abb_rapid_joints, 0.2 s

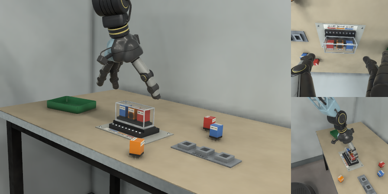R joints 18 25 21 123 -30 14 -65, 692 -1 144, 37 2 -93, -3 100 1, 151, tips 0 -89 176, 30 124 158, 0 86 178, -30 124 158. Torso joints 480. Camera -39 -765 347, 70 68 -21, 70 -71 4
MoveAbsJ [18.3,24.7,20.5,123.0,-29.9,13.5,-65.2], vmax, fine, tool0;
g_MoveTo 151.4;
Set_thumb [0.0,-88.5,176.1];
Set_index [30.3,123.9,157.6];
Set_middle [0.0,86.2,178.1];
Set_ring [-30.3,123.9,157.6];
Set_torso [480.0];

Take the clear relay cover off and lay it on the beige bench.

MoveAbsJ [17.8,24.9,20.0,123.0,-30.2,13.2,-64.9], vmax, fine, tool0;
g_MoveTo 148.1;
Set_thumb [0.0,-85.5,176.1];
Set_index [30.3,124.6,156.8];
Set_middle [0.0,84.2,179.1];
Set_ring [-30.3,124.6,156.8];
